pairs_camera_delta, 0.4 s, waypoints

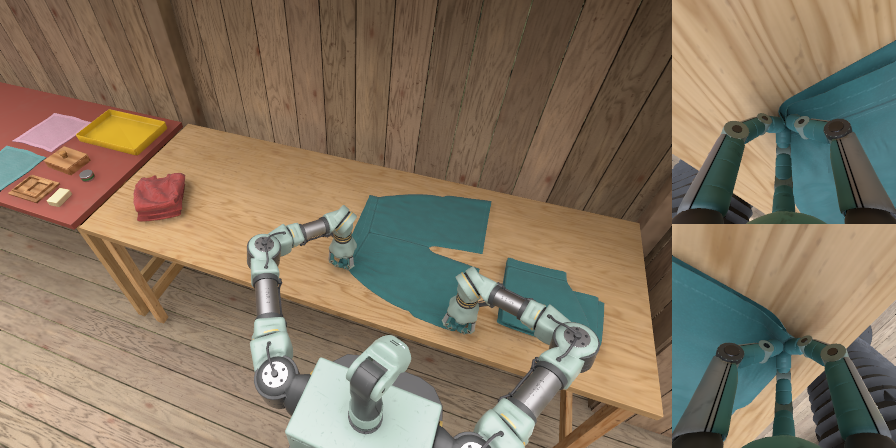R 382 324 1333, 3 67 74, -37 69 -62, 3, tips 0 -10 143, 8 4 143, -8 4 143. L 26 145 1508, 3 67 74, 37 -70 62, 0, tips 0 11 144, 5 -4 142, -5 -4 142. Base. Camera 1226, -3 -67 -74

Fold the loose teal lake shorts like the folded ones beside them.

R: position x=+0 y=+0 z=-2 rotation rx=-0.7 ry=-0.3 rz=+0.3 grip=+17 thumb thumb_x=+0 thumb_y=+21 thumb_z=-13 index index_x=-27 index_y=-15 index_z=-22 middle middle_x=+26 middle_y=-14 middle_z=-22 | L: position x=-1 y=+0 z=+0 rotation rx=-0.4 ry=+0.6 rz=+0.1 grip=+20 thumb thumb_x=+0 thumb_y=-21 thumb_z=-13 index index_x=-24 index_y=+15 index_z=-20 middle middle_x=+23 middle_y=+14 middle_z=-20 | base forward=+0 left=+0 turn_left=+0.0
